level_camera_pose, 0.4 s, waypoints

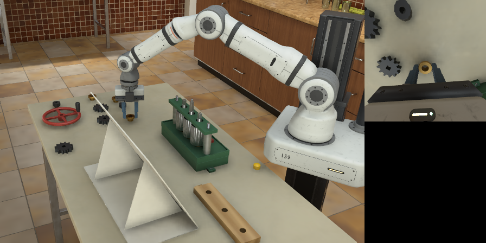R -180 748 1465, 0 100 0, 99 0 12, 35. Base. Camera 776, 2 47 89, 100 -4 0
R455687616500600500599500512035 B500500500

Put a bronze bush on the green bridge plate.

R463671611500600500599500512000
